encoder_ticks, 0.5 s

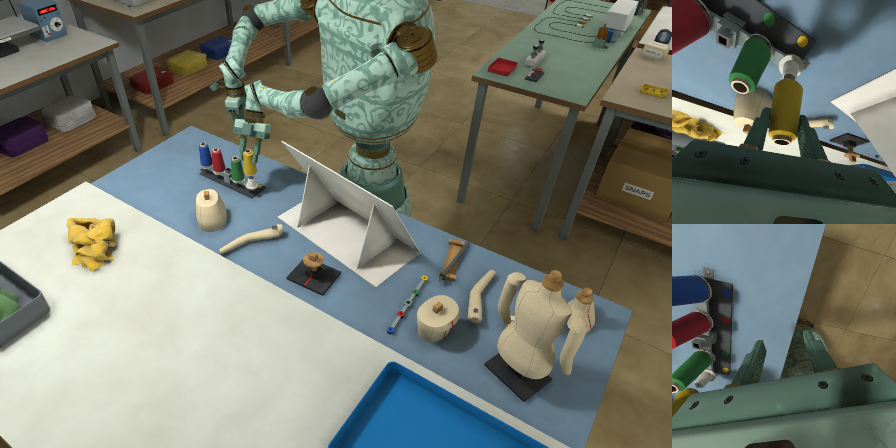R joints 49 66 -69 115 90 -92 -59, 375 -321 132, 0 0 -100, -70 -72 0, 53. L joints 72 -15 -100 66 81 -114 -20, 466 -82 146, 41 28 -87, -58 82 -1, 36. Torso joints 337. Base. Camera 1080 1273 1135, -44 -61 -66, -81 58 0
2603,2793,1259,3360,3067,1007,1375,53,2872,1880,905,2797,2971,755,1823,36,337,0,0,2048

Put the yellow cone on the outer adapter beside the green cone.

2603,2793,1259,3360,3067,1006,1376,53,2845,1864,891,2743,2934,800,1786,0,337,0,0,2048
